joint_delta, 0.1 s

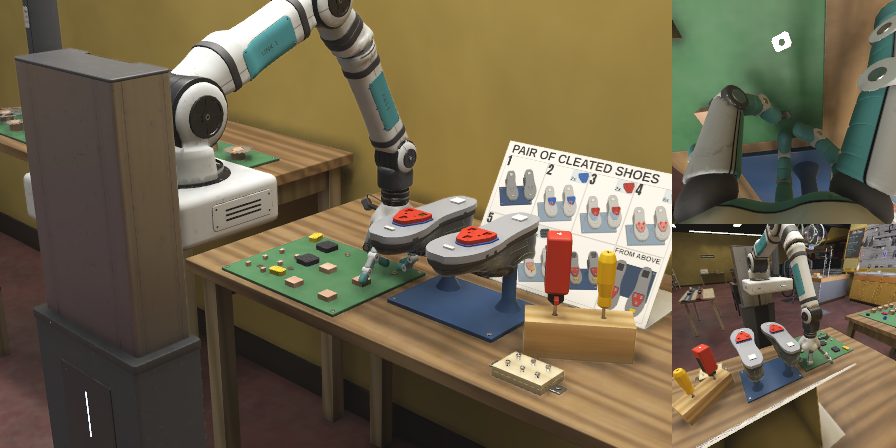R joints -3 60 92 0 28 67, 611 30 14, 0 0 -100, 43 -90 0, 22, tips 0 -19 132, 112 -36 130, 11 15 132, -11 16 133, -113 -37 129. Torso joints 763. Base. Camera -800 -1197 809, 66 66 -35, 70 -71 -2

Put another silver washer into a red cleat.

R500520489500490499499t500500500i500500500m500500500r500499500l500500500
